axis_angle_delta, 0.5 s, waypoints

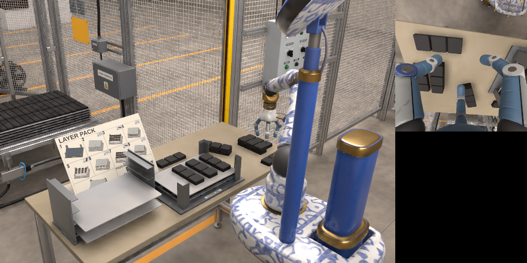R 450 -406 937, 0 0 -100, 38 93 0, 78, tips 0 -47 147, 40 24 147, -41 23 146. Base. Camera -571 1030 1773, 66 -62 -43, -68 -73 1

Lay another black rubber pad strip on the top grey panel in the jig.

position: -1.8 -8.0 -6.7; rotation: -0.05 0.01 -1.00 5.0; gripper: 7.9; thumb: 0.0 0.0 0.0; index: 0.0 0.0 0.0; middle: -0.1 0.0 0.0
base: 0.0 0.0 0.0
